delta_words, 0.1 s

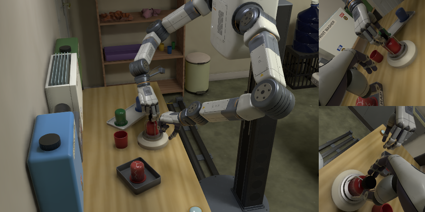R -47 850 1361, 0 100 2, 38 2 -92, 39, tips 15 20 124, 23 73 125, 6 74 125, -10 40 66, -22 39 59. L 14 840 1206, -30 95 10, 67 29 -69, 30, tips 15 -21 125, 24 -66 126, 6 -67 126, -10 -40 66, -21 -40 59. Base. Camera 1754, -1 51 86, 100 2 0

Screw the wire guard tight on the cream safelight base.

R left 1 up 1 ccw 26 tipright 1 open 1t499500500i500500500m500500500r500500500l500500500 L right 0 close 10t500495500i500506500m500506500r500500500l500500500 B500500500
